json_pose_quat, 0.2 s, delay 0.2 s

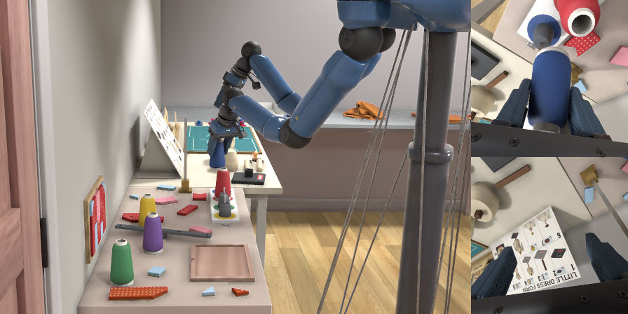R 642 -300 324, 48 -4 -88, 7 100 0, 94. L 604 -139 173, 34 -27 -90, 62 78 0, 50. Base. Camera -121 1815 646, 31 -92 -23, -95 -32 2
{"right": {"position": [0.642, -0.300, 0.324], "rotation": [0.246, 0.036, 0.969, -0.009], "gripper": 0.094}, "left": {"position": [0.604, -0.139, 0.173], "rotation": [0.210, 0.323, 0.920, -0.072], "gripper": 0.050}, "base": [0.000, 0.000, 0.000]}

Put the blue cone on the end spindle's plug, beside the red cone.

{"left": {"position": [0.591, -0.158, 0.166], "rotation": [0.211, 0.341, 0.913, -0.078], "gripper": 0.040}}
